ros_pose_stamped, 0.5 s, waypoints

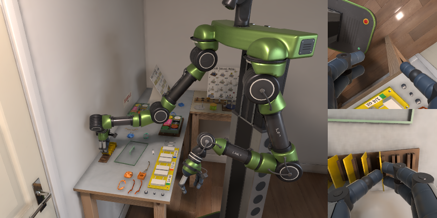R 620 -376 43, 0 0 -100, 49 87 0, 0, tips 0 -8 144, 12 6 146, -12 6 146. L 303 140 97, 0 0 -100, 97 25 0, 52, tips 0 35 145, 12 -34 147, -12 -34 147. Base. Camera 701 913 893, -30 -86 -42, -94 33 -1
right_pose: {position: {x: 0.6203, y: -0.3763, z: 0.0427}, orientation: {x: 0.256, y: 0.967, z: 0.002, w: 0.001}}
right_gripper: {position: 0.0000}
right_thumb: {thumb_x: 0.0000, thumb_y: -0.0079, thumb_z: 0.1443}
right_index: {index_x: 0.0115, index_y: 0.0061, index_z: 0.1464}
right_middle: {middle_x: -0.0115, middle_y: 0.0062, middle_z: 0.1461}
left_pose: {position: {x: 0.3031, y: 0.1396, z: 0.0973}, orientation: {x: 0.612, y: 0.791, z: 0.000, w: 0.000}}
left_gripper: {position: 0.0524}
left_thumb: {thumb_x: 0.0000, thumb_y: 0.0354, thumb_z: 0.1454}
left_index: {index_x: 0.0115, index_y: -0.0342, index_z: 0.1466}
left_middle: {middle_x: -0.0115, middle_y: -0.0342, middle_z: 0.1466}
base: {forward: 0.0000, left: 0.0000, turn_left: 0.000}

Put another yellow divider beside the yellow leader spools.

right_pose: {position: {x: 0.5940, y: -0.3909, z: 0.0917}, orientation: {x: 0.255, y: 0.967, z: 0.002, w: -0.003}}
right_thumb: {thumb_x: 0.0000, thumb_y: 0.0030, thumb_z: 0.1395}
right_index: {index_x: 0.0115, index_y: -0.0029, index_z: 0.1423}
right_middle: {middle_x: -0.0115, middle_y: -0.0018, middle_z: 0.1422}
left_pose: {position: {x: 0.3032, y: 0.1397, z: 0.0972}, orientation: {x: 0.612, y: 0.791, z: 0.000, w: 0.001}}
left_gripper: {position: 0.0526}
left_thumb: {thumb_x: 0.0000, thumb_y: 0.0356, thumb_z: 0.1454}
left_index: {index_x: 0.0115, index_y: -0.0338, index_z: 0.1465}
left_middle: {middle_x: -0.0115, middle_y: -0.0338, middle_z: 0.1466}
base: {forward: 0.0001, left: -0.0002, turn_left: 0.000}
